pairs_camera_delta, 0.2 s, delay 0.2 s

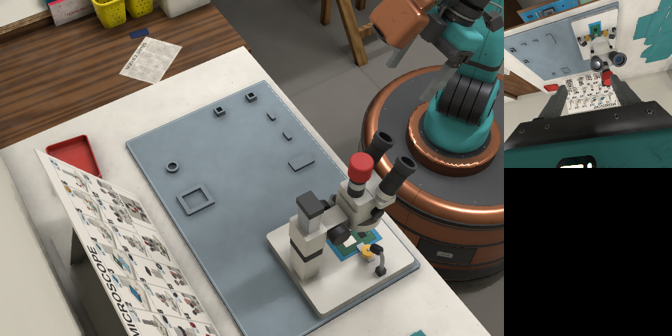R 262 -150 1109, -42 72 55, 50 69 -52, 80. Camera 1183, -2 -59 -80

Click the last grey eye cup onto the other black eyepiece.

done
